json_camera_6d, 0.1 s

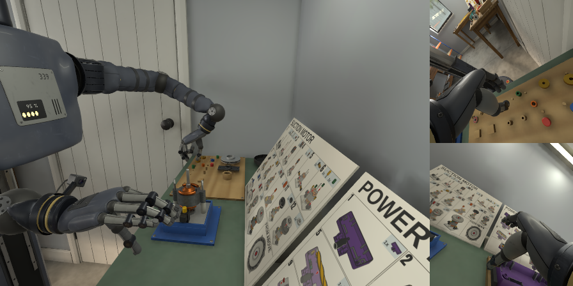R -108 151 369, 77 61 19, 63 -71 -32, 96, tips 15 -12 123, 21 106 124, 4 106 125, -13 107 122, -28 104 102. L -97 64 912, 1 96 27, 100 1 -6, 27, tips 15 -26 124, 23 -68 125, 6 -68 125, -10 -40 66, -21 -39 59. Base. Camera 372, -1 -96 -28
{"right": {"position": [-0.108, 0.151, 0.369], "rotation": [0.058, -0.367, 0.929, 0.632, -0.707, -0.318], "gripper": 0.096, "thumb": [0.015, -0.012, 0.123], "index": [0.021, 0.106, 0.124], "middle": [0.004, 0.106, 0.125], "ring": [-0.013, 0.107, 0.122], "little": [-0.028, 0.104, 0.102]}, "left": {"position": [-0.097, 0.064, 0.912], "rotation": [0.057, -0.266, 0.962, 0.998, 0.006, -0.058], "gripper": 0.027, "thumb": [0.015, -0.026, 0.124], "index": [0.023, -0.068, 0.125], "middle": [0.006, -0.068, 0.125], "ring": [-0.010, -0.040, 0.066], "little": [-0.021, -0.039, 0.059]}, "base": [0.000, 0.000, 0.000]}

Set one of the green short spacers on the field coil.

{"right": {"position": [-0.108, 0.151, 0.369], "rotation": [0.058, -0.366, 0.929, 0.632, -0.707, -0.318], "gripper": 0.096, "thumb": [0.015, -0.012, 0.123], "index": [0.021, 0.106, 0.124], "middle": [0.004, 0.106, 0.125], "ring": [-0.013, 0.107, 0.122], "little": [-0.028, 0.104, 0.102]}, "left": {"position": [-0.099, 0.064, 0.939], "rotation": [0.051, -0.273, 0.961, 0.999, 0.003, -0.052], "gripper": 0.021, "thumb": [0.015, -0.029, 0.124], "index": [0.023, -0.066, 0.125], "middle": [0.006, -0.067, 0.125], "ring": [-0.010, -0.040, 0.065], "little": [-0.021, -0.039, 0.058]}, "base": [0.000, 0.000, 0.000]}
